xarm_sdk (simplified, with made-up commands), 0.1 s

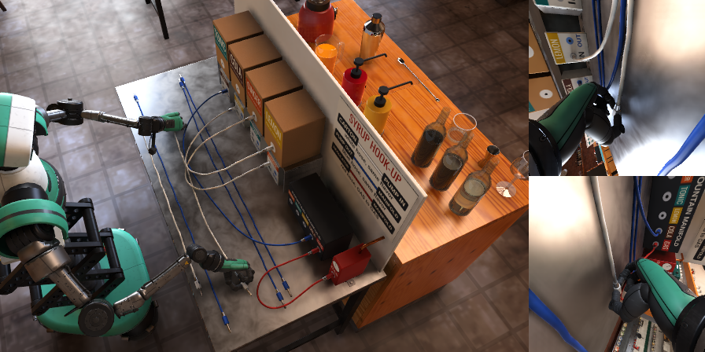R 574 -498 803, 6 -74 -67, 97 21 -13, 2, tips 18 35 106, 18 60 107, 6 44 68, -10 40 60, -21 40 55. L 575 287 803, 11 72 -68, -96 26 12, 2, tips 18 -36 106, 18 -61 106, 6 -44 68, -10 -40 60, -21 -39 54. Base. Camera 440 -966 2192, 22 51 -83, 91 -41 0
right.set_servo_cartesian([574.5, -498.4, 803.3, -168.8, 46.7, 110.2])
right.set_gripper_position(16)
right.move_thumb(17.9, 35.2, 106.0)
right.move_index(18.4, 60.2, 106.6)
right.move_middle(6.4, 43.8, 67.8)
right.move_ring(-9.6, 40.1, 60.2)
right.move_little(-21.0, 40.1, 54.6)
left.set_servo_cartesian([574.7, 287.5, 802.6, 169.7, 46.3, -113.0])
left.set_gripper_position(14)
left.move_thumb(17.7, -35.7, 105.9)
left.move_index(18.2, -60.7, 106.2)
left.move_middle(6.3, -43.7, 67.7)
left.move_ring(-9.6, -39.8, 60.2)
left.move_little(-20.5, -39.2, 54.5)
base.move(0.0, 0.0, 0.0)

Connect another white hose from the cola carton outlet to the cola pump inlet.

right.set_servo_cartesian([573.7, -498.3, 798.0, -168.0, 46.5, 110.8])
right.set_gripper_position(0)
right.move_thumb(20.5, 54.4, 93.2)
right.move_index(22.2, 41.4, 95.4)
right.move_middle(6.4, 43.8, 65.2)
right.move_ring(-9.6, 40.6, 57.5)
right.move_little(-20.9, 40.2, 53.3)
left.set_servo_cartesian([573.1, 288.2, 794.7, 168.3, 46.1, -114.1])
left.set_gripper_position(0)
left.move_thumb(20.5, -54.7, 93.3)
left.move_index(22.5, -41.5, 94.8)
left.move_middle(6.3, -43.7, 65.1)
left.move_ring(-9.6, -40.4, 57.5)
left.move_little(-20.6, -39.3, 53.1)
base.move(0.1, 0.0, 0.0)
